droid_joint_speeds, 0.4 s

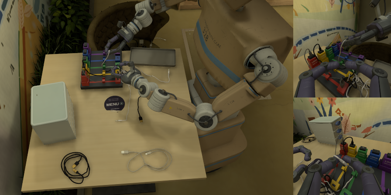R joints 29 41 -25 124 -37 -51 172, 529 -215 160, 87 30 -39, 26 -95 -15, 3, tips 0 -10 146, 0 10 147. L joints 49 3 -42 73 -40 -7 125, 511 -127 148, 32 -92 -21, -94 -33 0, 11, tips 0 14 130, 0 -14 131. Torso joints 400. Base. Camera 685 729 1124, -20 -53 -82, -94 34 1

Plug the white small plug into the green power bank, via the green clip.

[-0.13, -0.17, 0.31, 0.03, -0.32, 0.06, 0.01, 0.97, 0.000, 0.000, 0.000, 0.000, 0.000, 0.000, 0.01, -0.01, 0.00, 0.00, 0.00, -0.01, 0.00, 0.91, 0.000, 0.000, 0.000, 0.000, 0.000, 0.000, -0.002, 0.000, 0.000, 0.000]
